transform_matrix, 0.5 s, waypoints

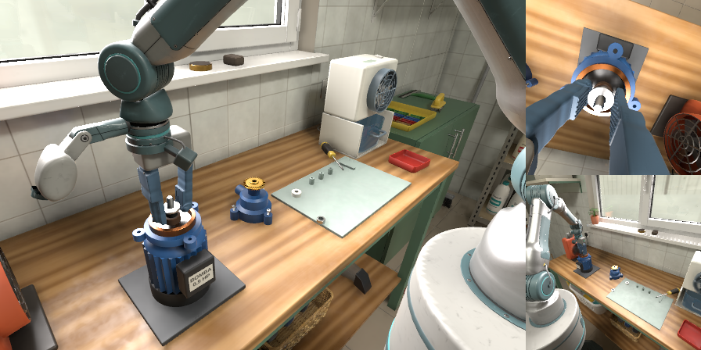R 347 490 197, 1 0 -100, -39 92 0, 31. Base. Camera -127 487 539, 81 -31 -50, -35 -94 3
matrix: -0.922 -0.387 0.006 0.347 -0.387 0.922 -0.001 0.490 -0.005 -0.004 -1.000 0.197; gripper: 0.031
base: 0.000 0.000 0.000

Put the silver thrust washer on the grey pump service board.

matrix: -0.922 -0.387 0.007 0.349 -0.387 0.922 0.000 0.484 -0.006 -0.003 -1.000 0.245; gripper: 0.000
